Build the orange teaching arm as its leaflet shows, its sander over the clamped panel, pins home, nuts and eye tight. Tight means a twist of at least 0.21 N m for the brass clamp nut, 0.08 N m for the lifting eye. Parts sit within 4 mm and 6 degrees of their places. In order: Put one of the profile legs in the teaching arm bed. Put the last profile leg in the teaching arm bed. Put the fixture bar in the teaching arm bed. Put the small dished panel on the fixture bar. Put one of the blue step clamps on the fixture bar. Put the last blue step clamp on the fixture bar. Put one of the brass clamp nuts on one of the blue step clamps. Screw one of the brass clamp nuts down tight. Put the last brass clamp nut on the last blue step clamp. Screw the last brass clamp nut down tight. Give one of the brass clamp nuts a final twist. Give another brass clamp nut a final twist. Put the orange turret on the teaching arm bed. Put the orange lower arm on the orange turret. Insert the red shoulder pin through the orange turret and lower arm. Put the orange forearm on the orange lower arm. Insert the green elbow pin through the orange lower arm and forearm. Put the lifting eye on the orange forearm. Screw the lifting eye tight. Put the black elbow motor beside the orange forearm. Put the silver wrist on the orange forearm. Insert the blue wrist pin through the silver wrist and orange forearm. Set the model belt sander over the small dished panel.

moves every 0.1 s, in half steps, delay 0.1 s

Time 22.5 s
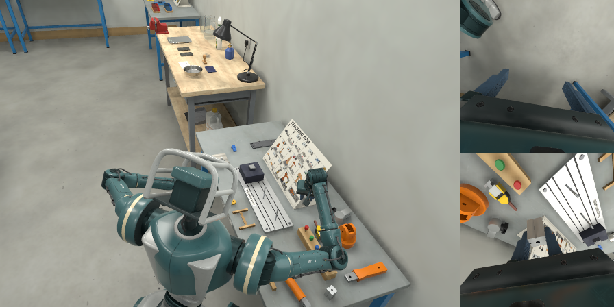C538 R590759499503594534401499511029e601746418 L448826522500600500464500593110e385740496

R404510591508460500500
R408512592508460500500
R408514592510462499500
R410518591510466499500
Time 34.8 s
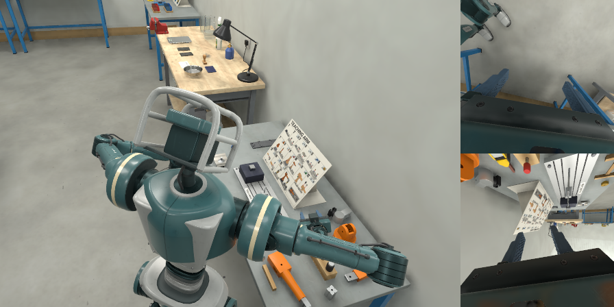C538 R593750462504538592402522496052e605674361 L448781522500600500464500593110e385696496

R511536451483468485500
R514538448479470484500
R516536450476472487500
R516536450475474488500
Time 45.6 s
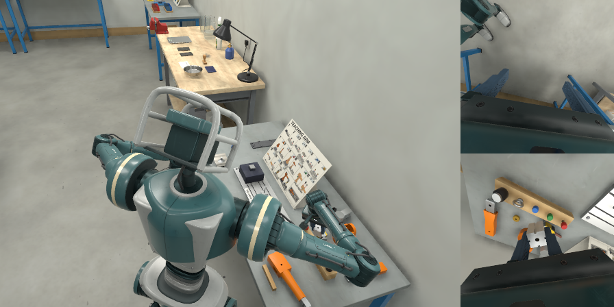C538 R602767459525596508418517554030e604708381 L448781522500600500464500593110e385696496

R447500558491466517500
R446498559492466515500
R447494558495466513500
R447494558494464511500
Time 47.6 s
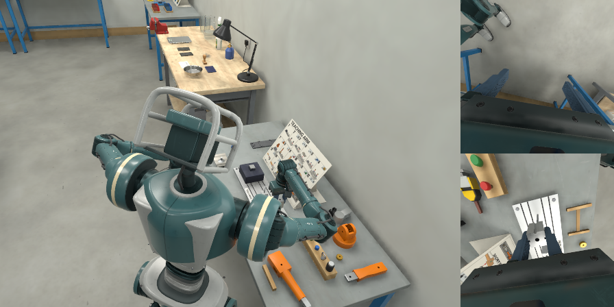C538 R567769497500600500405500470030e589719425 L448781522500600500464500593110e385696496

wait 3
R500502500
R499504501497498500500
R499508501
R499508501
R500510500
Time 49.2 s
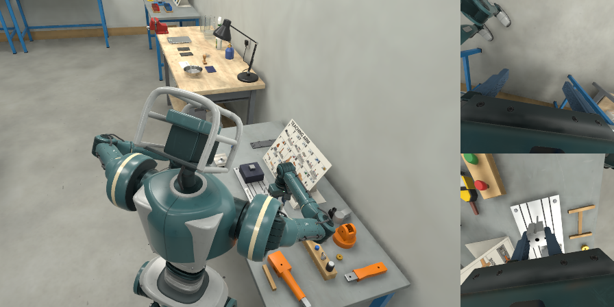C538 R567774497500600499405500469030e588720425 L448781522500600500464500593110e385696496

hold
R500512500
R500528500
R499540499
R500540500
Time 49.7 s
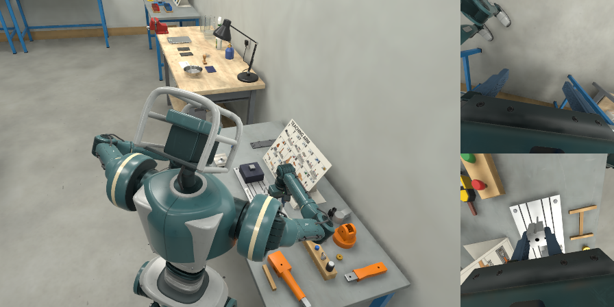C538 R567776497500600499405500469030e587721425 L448781522500600500464500593110e385696496

R500540500
R500542500
R500542500
R501540501
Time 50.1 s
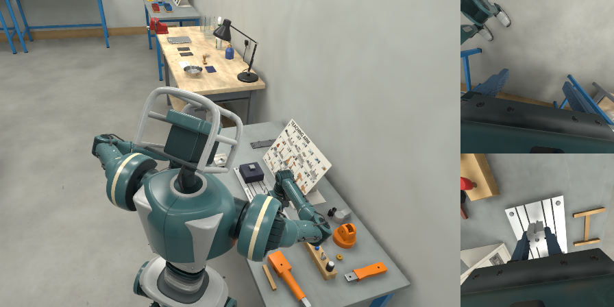C538 R567785497500600499405500469030e585724425 L448781522500600500464500593110e385696496

R500536500
R500530500
R500520500
R500512500
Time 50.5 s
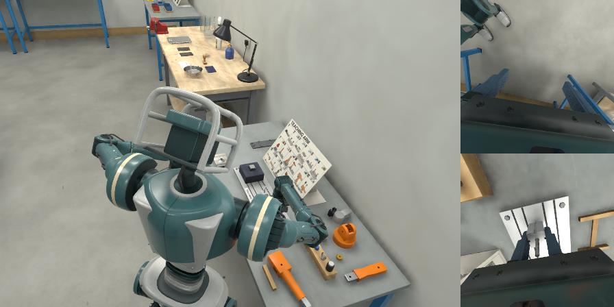C538 R567793497500600499405500469030e583726425 L448781522500600500464500593110e385696496

R500506500
R500506500
hold
hold
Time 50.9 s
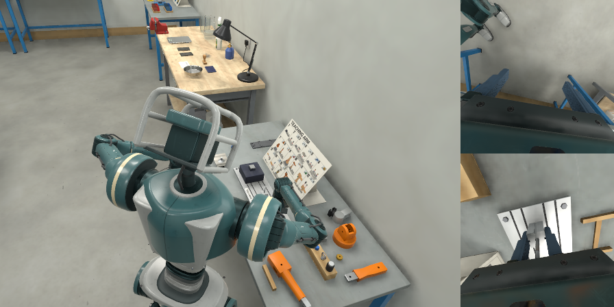C538 R567795497500600499405500469030e582727425 L448781522500600500464500593110e385696496

R500502500500500500516
hold
hold
hold
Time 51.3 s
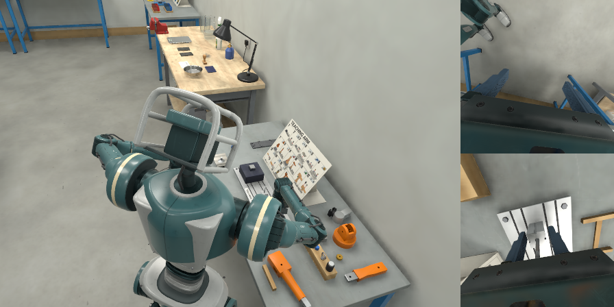C538 R567795497500600499405500469046e582727425 L448781522500600500464500593110e385696496

R500492500
R500478500
R500458494e519482496
R500444483
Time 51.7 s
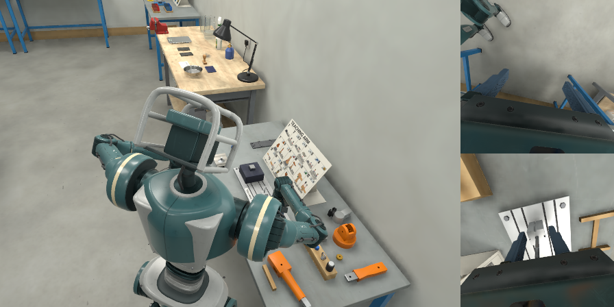C538 R567791497500600499405500469046e584726424 L448781522500600500464500593110e385696496

R503434462
R501434434
R500442415
R500452418
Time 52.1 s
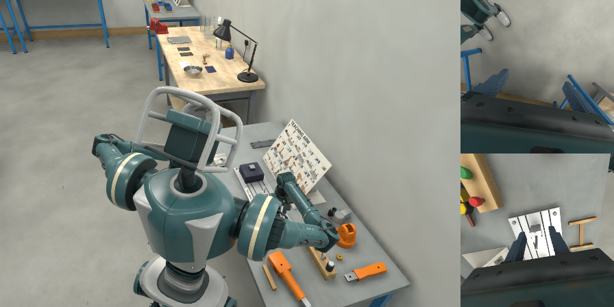C538 R567779487500600500405500469046e590723418 L448781522500600500464500593110e385696496

R499466432
R500478453
R499488473
R499496487
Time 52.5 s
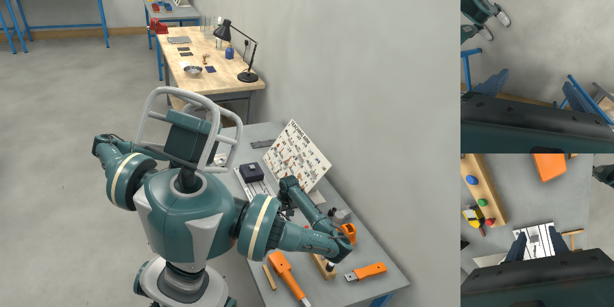C538 R567772475500600500405500469046e596720406 L448781522500600500464500593110e385696496

hold
R500500500
hold
B501501500
B502502500
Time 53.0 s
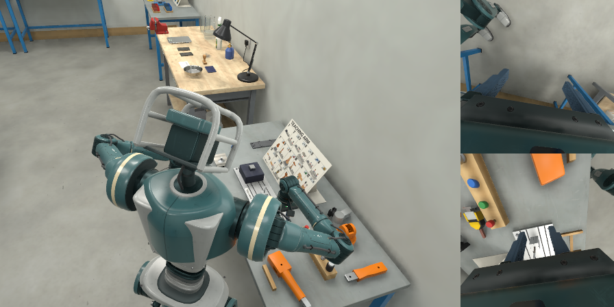C538 R567772474500600499405500469046e597719405 L448781522500600500464500593110e385696496

B505504500
B508507500
B511510500
B514512500
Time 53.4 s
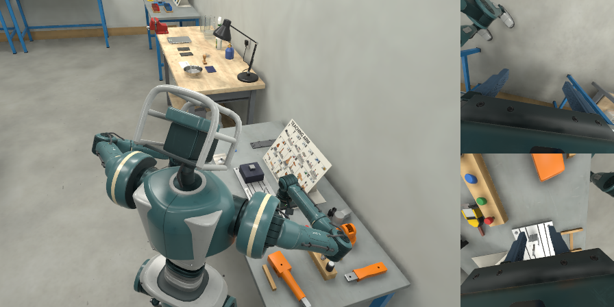C538 R566772478500600499405500469046e595719409 L447781526500600500464500593110e384696500

B517514500
B520517499
B522519499
B524521500
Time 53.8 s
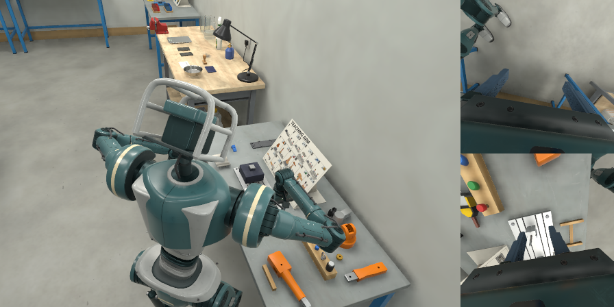C538 R563772486500600499405500469046e593719416 L445781535500600500464500593110e382696507

B527523500
B529525499
B532527499
B534529500
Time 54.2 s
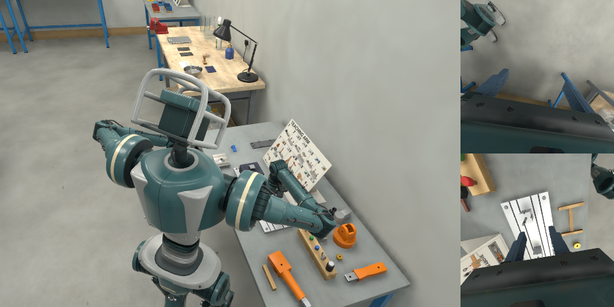C538 R559772500500600499405500469046e589719430 L440781549500600500464500593110e377696521

B536530500
B538532499
B539534499
B541535499
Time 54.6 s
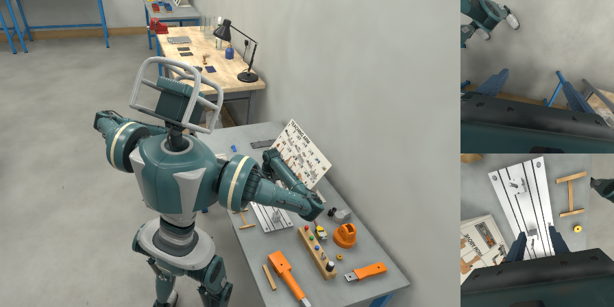C538 R553772519500600499405500469046e583719448 L434781568500600500465500594110e372696540

B543536500
B544537500
B545539499
B546540499
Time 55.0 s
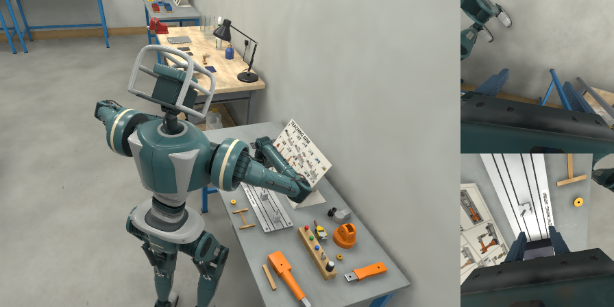C538 R545772545500600499405500469046e574719476 L427781594500600500465500594110e363696569

B546540499
B548541499
B549542499
B549542499
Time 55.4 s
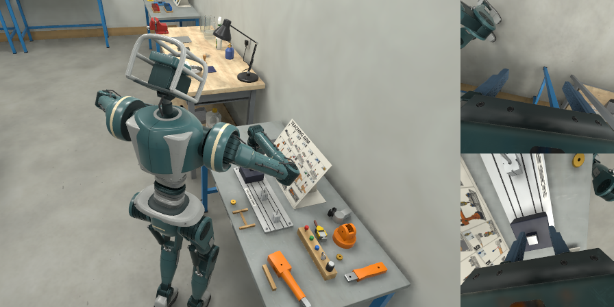C538 R538772566500600499405500470046e568719494 L420781616500600501465500594110e357696587

B549542500
B549542500
B549542499
B549541499
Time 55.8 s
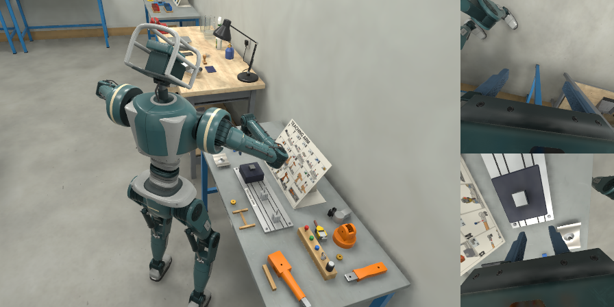C538 R529772595500600499405500470046e558719527 L411781645500600500465500594110e347696620

B549541499
B548541499
B546540499
B545539499
